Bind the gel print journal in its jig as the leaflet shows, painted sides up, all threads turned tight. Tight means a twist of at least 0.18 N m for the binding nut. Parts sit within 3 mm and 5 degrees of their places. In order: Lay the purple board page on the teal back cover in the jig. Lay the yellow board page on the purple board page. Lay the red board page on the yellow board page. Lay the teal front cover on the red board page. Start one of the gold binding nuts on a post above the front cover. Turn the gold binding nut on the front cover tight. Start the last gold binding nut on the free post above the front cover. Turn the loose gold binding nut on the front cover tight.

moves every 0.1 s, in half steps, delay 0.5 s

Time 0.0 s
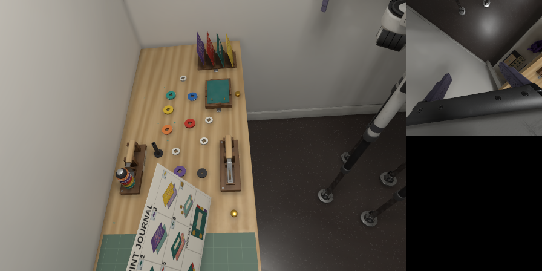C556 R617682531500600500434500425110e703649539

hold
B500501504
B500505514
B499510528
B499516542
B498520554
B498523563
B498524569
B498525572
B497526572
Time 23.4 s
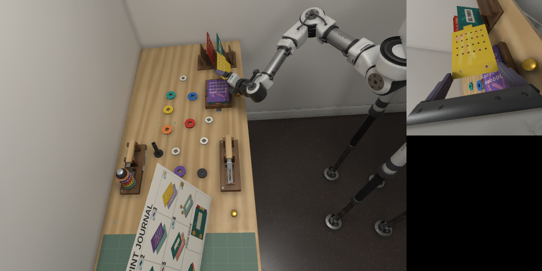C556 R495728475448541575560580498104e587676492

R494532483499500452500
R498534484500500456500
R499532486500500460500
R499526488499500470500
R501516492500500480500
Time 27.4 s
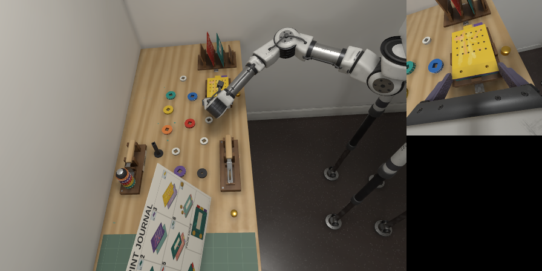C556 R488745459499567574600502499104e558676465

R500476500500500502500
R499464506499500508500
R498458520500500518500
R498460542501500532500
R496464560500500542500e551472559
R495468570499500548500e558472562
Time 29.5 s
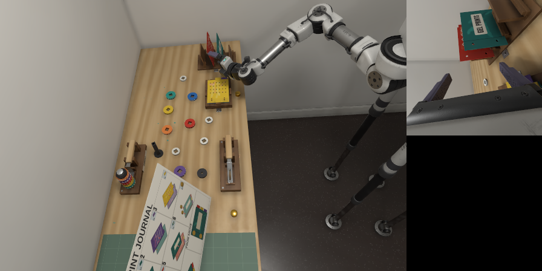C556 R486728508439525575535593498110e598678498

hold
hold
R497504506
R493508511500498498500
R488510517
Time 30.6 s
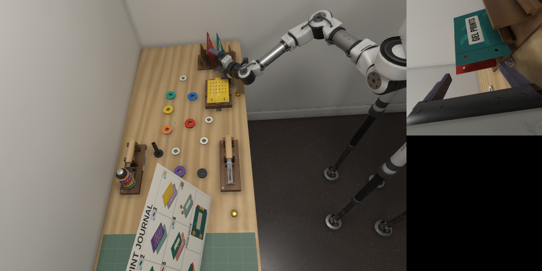C556 R484732516436517575524597498110e600685499

hold
R500500500
R500498500500500500484
hold
hold
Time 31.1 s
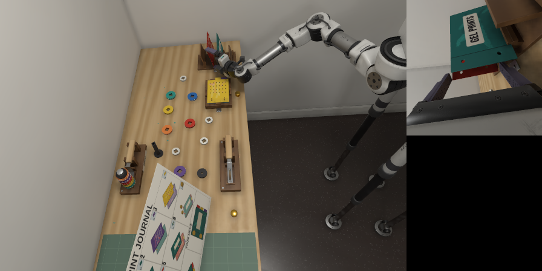C556 R481734521436518575524597498110e598686498

hold
hold
hold
hold
hold
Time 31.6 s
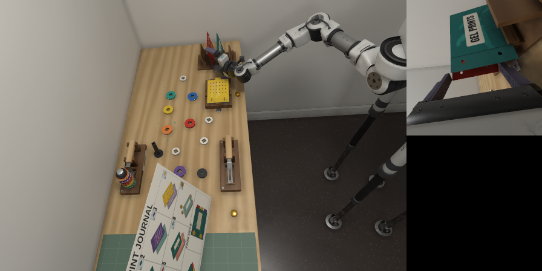C556 R480734521436518575524597498107e598686498

R500496500502500500500
R500492496502502500500
R498484484
R495476469e490482497
R493470445e481480492
R492468421e477482490
R491470403e469490485
R492476395e462496480
R492478391500500498500e456496476
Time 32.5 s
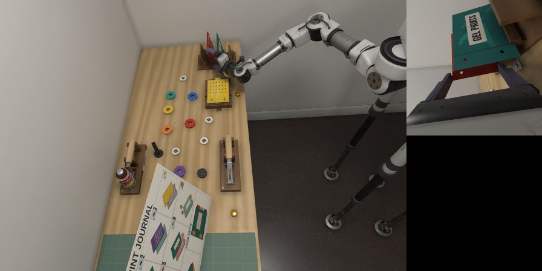C556 R480732520436517575524597499104e598686498

R496486395501500494500e453498471
R502494414500500484500e458488474
R508502434501500472500e470482481
R514508457500500460500
R519512472499502452500
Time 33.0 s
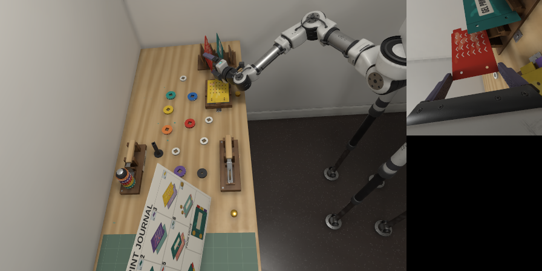C556 R478724499436517575524597498104e591682494

R520518476497502447500
R522516478497502447500
R522516478499500448500e476476480
R522516480499500448500e474478477
R520518480499502448500e470484473
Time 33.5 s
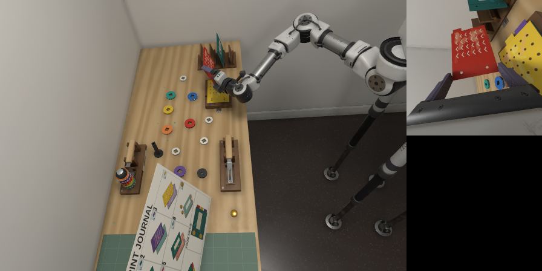C556 R480723478441529575543590499104e581679489

R516522479499502450500
R508528481499502452500
R504534482498500454500
R502536484498500456500
R499534486498500460500
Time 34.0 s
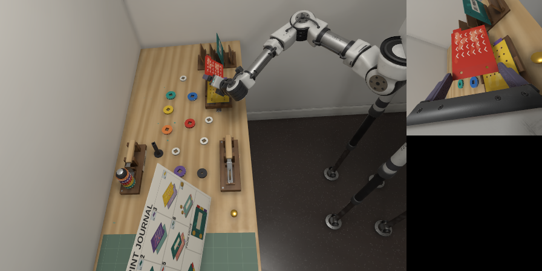C556 R485728472462554575580559498104e575673484

R499524490499500470500e469502463
R499516492500500480500e479496472
R500506496e491494487
hold
R500500502500500500500
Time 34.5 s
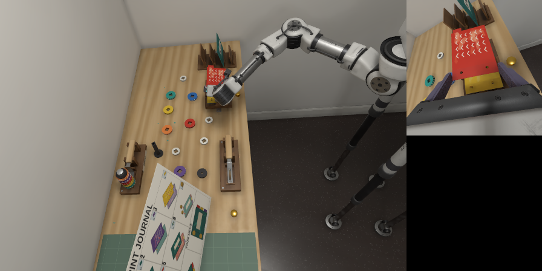C556 R488736467490567574598518497104e566675474

hold
hold
hold
R500500496
R499502494
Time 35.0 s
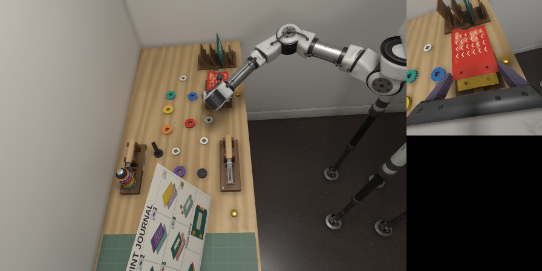C556 R488740465501568574600502497104e561675468

R499504492
R499504490
R499504490
R499504490502500500500e491490487
R501506490e495484489
R499504490e495484489
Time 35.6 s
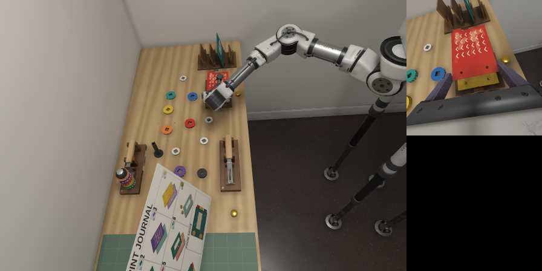C556 R488740464501568574600502497104e561675468

R501504490
R499504490
R499508492
R500510496
R500512500
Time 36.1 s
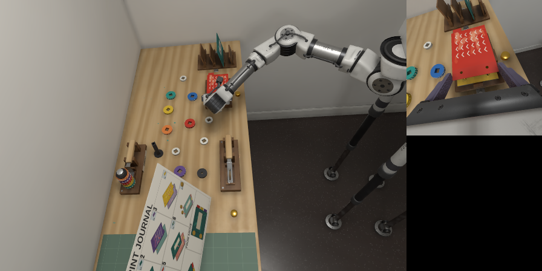C556 R488742461501567574600502497104e559674465

R500512502
R500510500
R500508500
R500504500
hold
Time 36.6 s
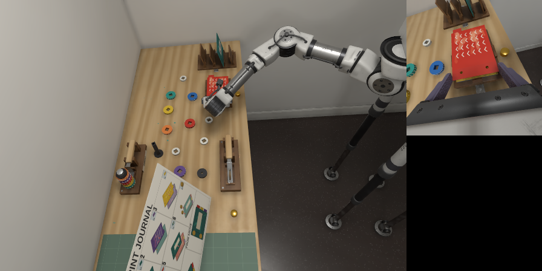C556 R487743459501567574600502497104e558674464

hold
R500500500500500500510
hold
hold
hold
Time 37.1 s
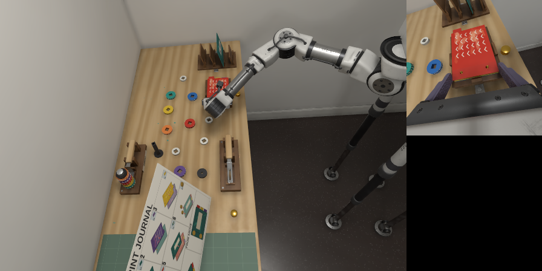C556 R488746460501567574600502497104e558675464

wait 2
R500496500
R500488498
R500476500500500504500
R502464504501500508500
R504460520500500518500
R508464539501498532500
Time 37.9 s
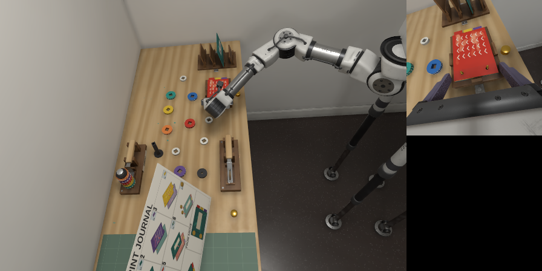C556 R488746460501567574600502497110e558675464

R510466559502500542500e558466566
R509470569501500548500e568466569
R511470573499500550500
R511472573501498552500
R513476574501498552500
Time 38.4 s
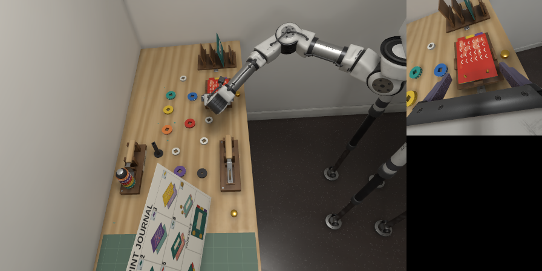C556 R488739461496567574600509497110e561671467

R515484574501500552500
R517494576501500552500
R521504578501498552500e578524546
R523510579501498552500e575534539
R523514579501500552500e573546535
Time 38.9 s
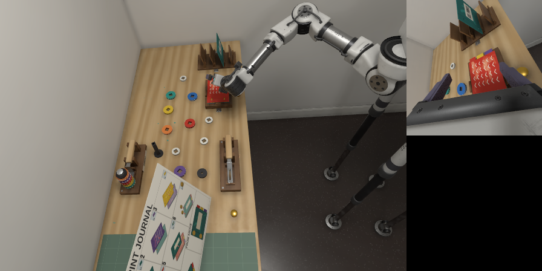C556 R490731477471560574588547497110e578665485

R519516572502500546500e562554526
R512518561500498538500e544548518
R504518545501498526500
R500512526501500514500
R499510512
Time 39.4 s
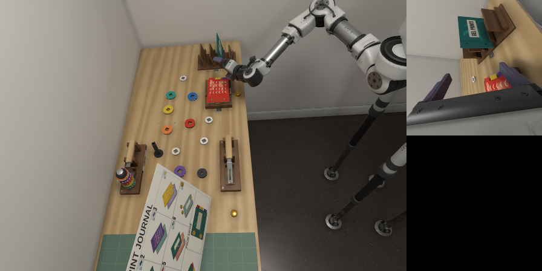C556 R495729500444536575552586498110e599670498

hold
hold
hold
R495502506
R491504513
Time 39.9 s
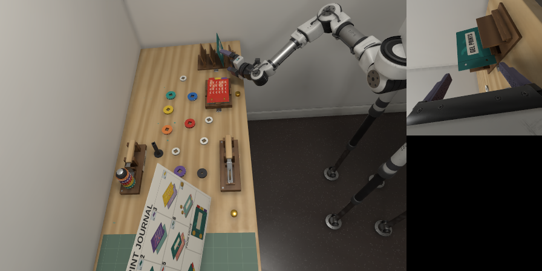C556 R498733514436517575524597498110e609681502

R484508519
R482508520
R484508521
R486506517
R489502513
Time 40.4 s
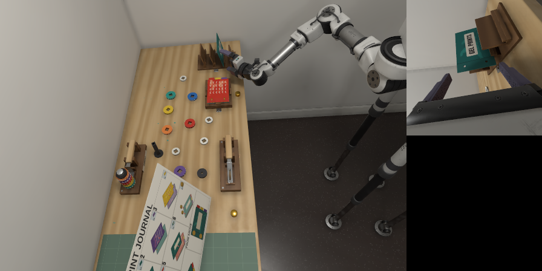C556 R497734515436517575524597498110e609681502

R491502509
hold
hold
R500500500500500500484
hold
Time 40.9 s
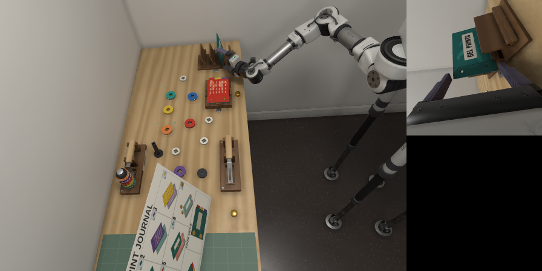C556 R493736520436517575524597498110e607683501

hold
hold
hold
hold
hold
hold
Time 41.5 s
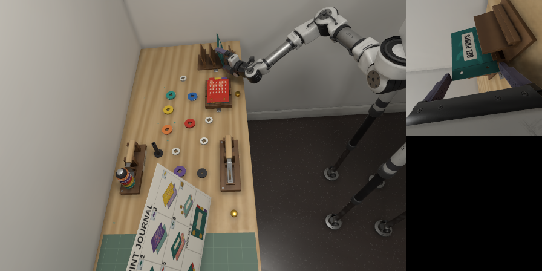C556 R492736521436517575524597498110e607683501

R500496498
R499490494500500498500
R498482484
R495476469e488480497
R493470447e480480494
R491466423e473484491
R493470403e463492486
R494474395e457496484
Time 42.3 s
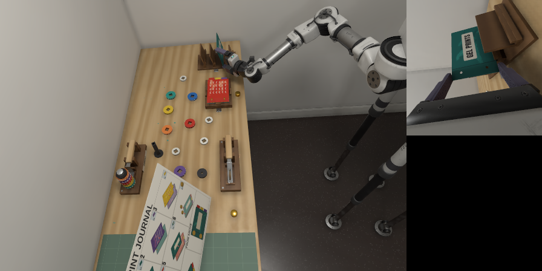C556 R492734520436518575525597498104e607683501

R492478393e448504477
R492484395501500494500e446504475
R494494413500500482500e450496475
R494502435501500472500
R494508455500500462500
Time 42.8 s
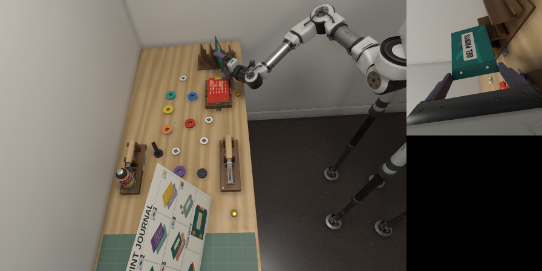C556 R491727501436518575525597498104e601679499

R495514469499500452500
R496516478499502448500
R496516480499502448500e462474472
R496516478499500448500e459476468
R496514478499500448500e459482466
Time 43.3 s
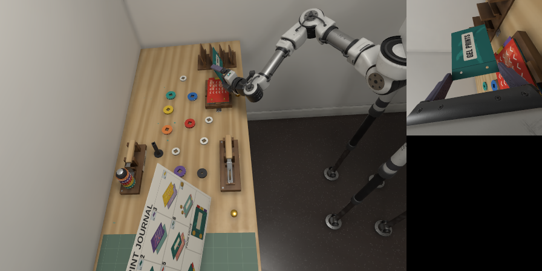C556 R489725478439527575539592498104e588678493

R498518478497500449500
R500522480499500450500
R500526482499500452500
R498532482498500454500
R498536484498500456500
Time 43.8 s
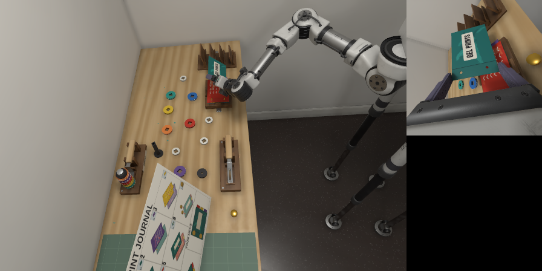C556 R488728473457551575574567498104e579672486

R500534484500500460500
R499524490501500470500
R501516494500500480500
R500508496499500490500
hold
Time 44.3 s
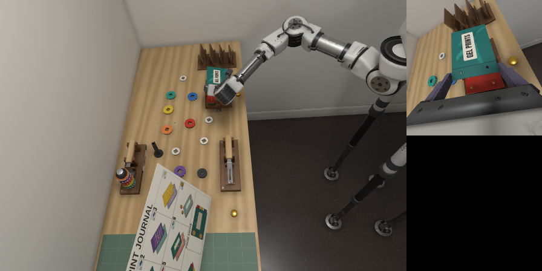C556 R488735467484566574596526497104e568673476

hold
hold
hold
hold
R500500502
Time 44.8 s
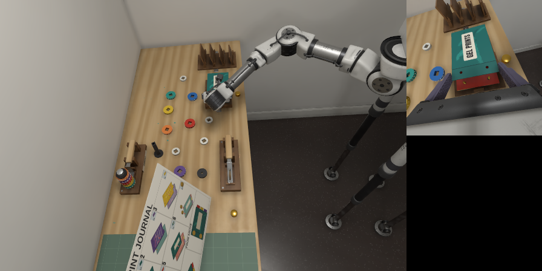C556 R488742465501568573600501497104e561677468

hold
R500500502
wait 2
R500500498
R500500496
R499502492502500500500e492494495
R499502490
R499502488
R499504490
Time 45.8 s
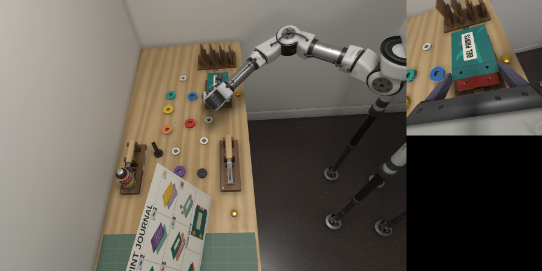C556 R488741465501568573600502498104e561677469

R499504490502498500500
R501502490e497490494
R501504490e493486489
R499504490e491488487
R499508494e495496491
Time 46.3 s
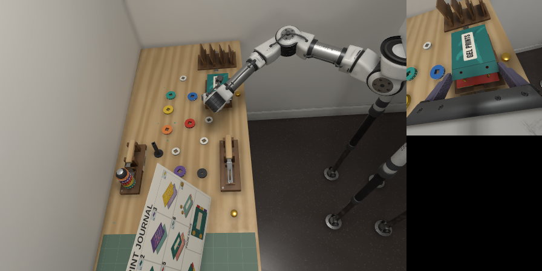C556 R488742463501568574600502497104e560676467

R500508498e500496498
R500510500
R500510500
R500508500
hold
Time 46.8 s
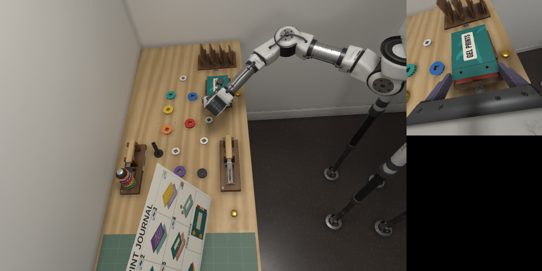C556 R488743460500567574600502498104e559675465

hold
R500500500
hold
R500500500500500502510
hold
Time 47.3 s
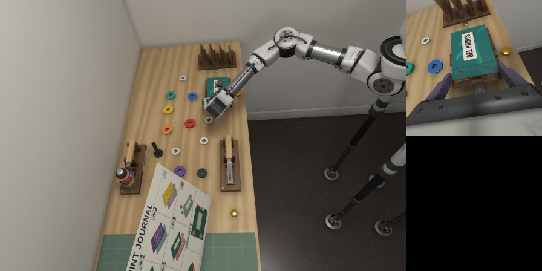C556 R488745460500567574600502498104e558675464

R500500500500500500500
hold
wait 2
R500496500
R500486498
R502472496496496498484
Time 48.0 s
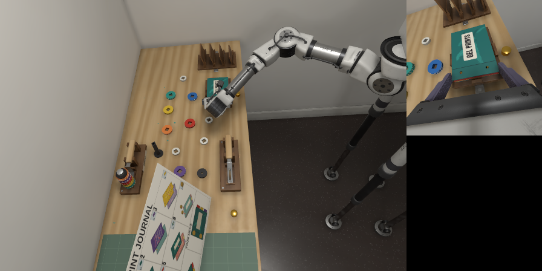C556 R488745460500567574600502498104e558675464

R505460494489490491500
R510452497478482482466
R516446502464470474500
R527454509453456469460
R537466516445446467472
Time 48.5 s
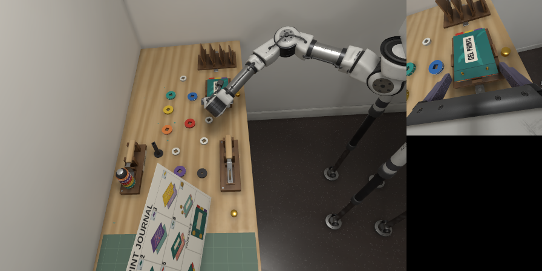C556 R488744460500567574600502499110e558674464

R548482523443440468474e585492578
R555496529442434474500
R559508534448430479500
R559520534457424484500
R551538531469420487500e566542541
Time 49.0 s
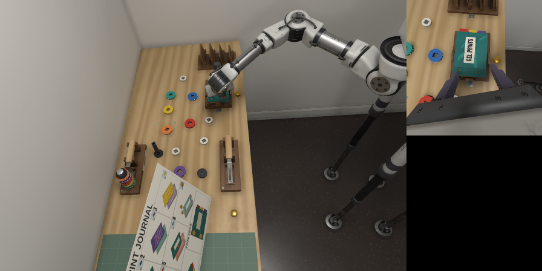C556 R492731460497586550595486529065e568666475

R542558528481418492500e548540527
R530570521490424495500
R521570516496440498500
R511556509500460498500
R504536504500480500500
